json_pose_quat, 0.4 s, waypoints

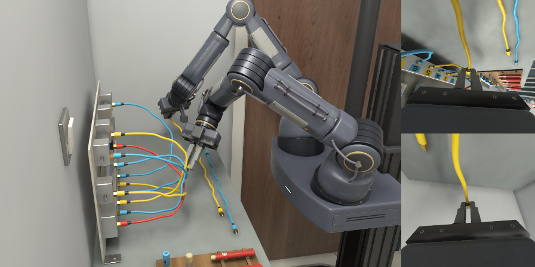R 488 -447 108, 21 -66 -72, 95 31 -1, 10. L 466 -25 115, 47 51 -71, -80 60 -10, 11. Base. Camera 617 1055 727, -15 -89 -42, -99 17 0
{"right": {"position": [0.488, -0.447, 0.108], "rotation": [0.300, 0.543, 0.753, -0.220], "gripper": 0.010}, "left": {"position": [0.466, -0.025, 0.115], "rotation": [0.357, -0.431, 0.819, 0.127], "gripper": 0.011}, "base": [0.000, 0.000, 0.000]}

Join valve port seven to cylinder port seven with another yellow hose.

{"right": {"position": [0.474, -0.414, 0.134], "rotation": [0.308, 0.472, 0.805, -0.186], "gripper": 0.000}, "left": {"position": [0.477, -0.052, 0.159], "rotation": [0.393, -0.267, 0.880, -0.013], "gripper": 0.000}}
